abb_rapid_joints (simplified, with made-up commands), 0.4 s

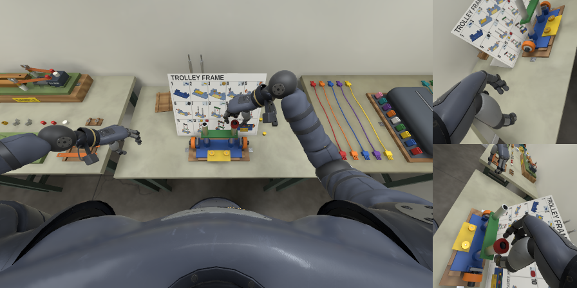R joints 30 25 -30 113 62 -89 -25, 452 -73 208, -1 1 -100, 26 97 1, 25, tips 15 19 124, 15 75 126, 6 44 70, -10 40 61, -22 39 56. L joints 74 92 -107 120 84 -25 -17, 380 350 143, 0 0 -100, -76 65 0, 50, tips 15 -14 125, 24 -79 125, 7 -80 125, -10 -40 66, -22 -39 60. Torso joints 720. Base. Head 0 63. Camera 113 0 691, 45 0 -89, 0 -100 0
T_ROB_R: MoveAbsJ [30.3,25.4,-30.1,113.3,61.6,-89.4,-25.3], v10, fine, tool0;
T_ROB_R: g_MoveTo 25.5;
T_ROB_R: Set_thumb [15.0,19.1,124.4];
T_ROB_R: Set_index [14.8,75.0,125.9];
T_ROB_R: Set_middle [6.3,44.2,70.2];
T_ROB_R: Set_ring [-10.2,40.3,61.3];
T_ROB_R: Set_little [-21.7,39.3,55.6];
T_ROB_L: MoveAbsJ [74.0,92.5,-107.4,120.2,83.8,-25.0,-17.0], v10, fine, tool0;
T_ROB_L: g_MoveTo 50.0;
T_ROB_L: Set_thumb [14.8,-14.4,124.6];
T_ROB_L: Set_index [24.1,-79.0,125.3];
T_ROB_L: Set_middle [6.7,-79.9,124.9];
T_ROB_L: Set_ring [-9.8,-40.0,66.0];
T_ROB_L: Set_little [-21.6,-38.7,59.9];
Set_torso [719.6];
Set_base [0.0,0.0,0.0];
Set_head [-0.1,63.0];

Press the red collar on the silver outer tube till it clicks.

T_ROB_R: MoveAbsJ [32.0,25.4,-29.5,114.3,62.9,-91.3,-23.6], v50, fine, tool0;
T_ROB_R: g_MoveTo 9.7;
T_ROB_R: Set_thumb [15.0,30.3,124.4];
T_ROB_R: Set_index [15.4,62.1,125.9];
T_ROB_R: Set_middle [6.3,43.8,73.4];
T_ROB_R: Set_ring [-10.2,40.1,66.2];
T_ROB_R: Set_little [-21.2,39.0,58.5];
T_ROB_L: g_MoveTo 50.1;
T_ROB_L: Set_thumb [14.7,-14.5,124.7];
T_ROB_L: Set_index [24.1,-79.6,125.2];
T_ROB_L: Set_ring [-9.9,-40.0,65.6];
T_ROB_L: Set_little [-21.4,-38.7,59.8];
